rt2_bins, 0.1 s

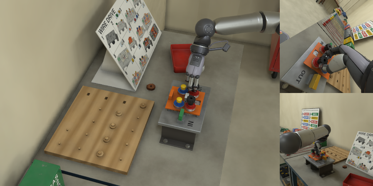R 436 -267 152, 0 -1 -100, 30 95 -1, 21, tips 12 23 104, 20 57 105, 5 56 105, -8 35 48. Base. Camera 534 732 1075, 7 -71 -70, -99 -10 1

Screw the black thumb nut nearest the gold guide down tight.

0 128 128 128 128 128 86 237 128 128 128 128 128 128 128 128 128 128 128 128 128 128 128
